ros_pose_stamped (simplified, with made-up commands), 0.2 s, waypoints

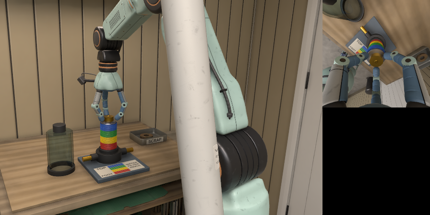R 441 -166 998, 0 -1 -100, -6 -100 1, 41, tips 0 -29 146, 25 14 146, -25 14 146. Base. Camera -232 549 1275, 53 -81 -24, -83 -55 4
pose: {position: {x: 0.4412, y: -0.1660, z: 0.9979}, orientation: {x: 1.000, y: -0.029, z: 0.002, w: 0.003}}
gripper: {position: 0.0414}
thumb: {thumb_x: 0.0000, thumb_y: -0.0289, thumb_z: 0.1465}
index: {index_x: 0.0247, index_y: 0.0144, index_z: 0.1464}
middle: {middle_x: -0.0247, middle_y: 0.0144, middle_z: 0.1465}
base: {forward: 0.0000, left: 0.0000, turn_left: 0.000}

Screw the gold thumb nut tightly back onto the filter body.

pose: {position: {x: 0.4414, y: -0.1660, z: 0.9980}, orientation: {x: 0.978, y: 0.209, z: 0.000, w: 0.006}}
gripper: {position: 0.0421}
index: {index_x: 0.0249, index_y: 0.0145, index_z: 0.1459}
middle: {middle_x: -0.0246, middle_y: 0.0151, middle_z: 0.1459}
base: {forward: -0.0001, left: 0.0000, turn_left: 0.000}
